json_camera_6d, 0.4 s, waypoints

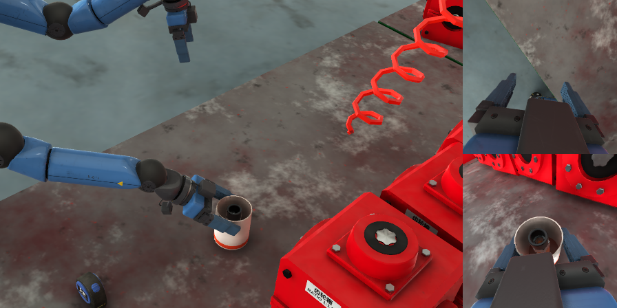R 4 142 1441, 83 42 37, 0 66 -75, 83. L -123 -290 1672, 15 75 65, -4 66 -75, 94. Camera 1139, 7 -75 -66
{"right": {"position": [0.004, 0.142, 1.441], "rotation": [0.564, -0.617, -0.549, -0.003, 0.663, -0.748], "gripper": 0.083}, "left": {"position": [-0.123, -0.290, 1.672], "rotation": [0.989, -0.085, -0.125, -0.038, 0.660, -0.750], "gripper": 0.094}}

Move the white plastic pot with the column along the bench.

{"right": {"position": [0.005, 0.143, 1.441], "rotation": [0.562, -0.618, -0.550, -0.003, 0.663, -0.749], "gripper": 0.094}, "left": {"position": [-0.124, -0.290, 1.671], "rotation": [0.988, -0.085, -0.125, -0.038, 0.660, -0.751], "gripper": 0.094}}
